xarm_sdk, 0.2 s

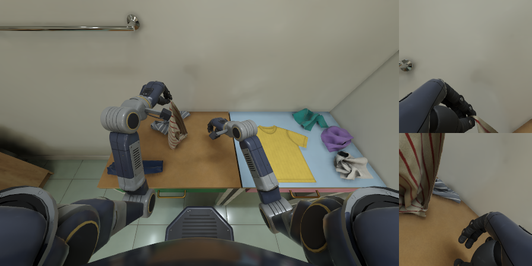R 503 -67 883, 8 18 -98, 93 35 14, 24, tips 15 27 124, 24 67 125, 7 66 125, -10 40 66, -22 39 59. L 531 130 1087, 54 -20 -82, -82 11 -57, 0, tips 17 -41 125, 24 -50 126, 6 -44 124, -10 -43 56, -22 -42 51. Base. Head 0 54. Camera 106 0 1447, 58 0 -82, 0 -100 0
right.set_servo_cartesian([503.2, -67.3, 882.6, 172.0, -8.0, 111.8])
right.set_gripper_position(215)
right.move_thumb(14.8, 27.0, 124.1)
right.move_index(23.7, 66.8, 125.5)
right.move_middle(6.6, 65.9, 125.0)
right.move_ring(-9.9, 40.4, 66.2)
right.move_little(-21.7, 38.8, 59.3)
left.set_servo_cartesian([530.8, 129.7, 1087.2, -145.2, -6.1, -101.9])
left.set_gripper_position(0)
left.move_thumb(16.5, -41.3, 124.6)
left.move_index(24.4, -50.1, 125.6)
left.move_middle(6.3, -44.2, 124.2)
left.move_ring(-10.5, -43.1, 55.8)
left.move_little(-21.9, -42.0, 50.8)
base.move(0.0, 0.0, 0.0)
head.move(0.1, 54.5)

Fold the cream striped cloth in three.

right.set_servo_cartesian([504.1, -66.0, 883.1, 171.7, -8.9, 111.4])
right.set_gripper_position(212)
right.move_thumb(14.8, 27.1, 124.2)
right.move_index(23.8, 67.5, 125.2)
right.move_middle(6.5, 65.4, 125.1)
right.move_ring(-9.9, 40.3, 66.0)
right.move_little(-21.3, 39.0, 58.6)
left.set_servo_cartesian([530.8, 129.6, 1087.3, -145.2, -6.1, -101.9])
left.move_thumb(15.7, -52.5, 119.9)
left.move_index(21.9, -42.7, 123.6)
left.move_middle(5.9, -41.9, 122.9)
left.move_ring(-10.7, -43.4, 55.5)
left.move_little(-21.2, -41.2, 51.5)
base.move(0.0, 0.1, 0.0)
head.move(0.0, 54.5)
